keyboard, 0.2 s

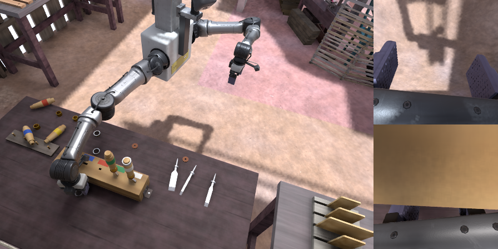R -389 964 389, 0 100 0, 100 0 -7, 47. L 329 875 1040, 0 100 0, -50 0 -87, 94. Base. Camera 983, 5 79 61, 100 -6 0

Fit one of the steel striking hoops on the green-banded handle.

R> f6 e1
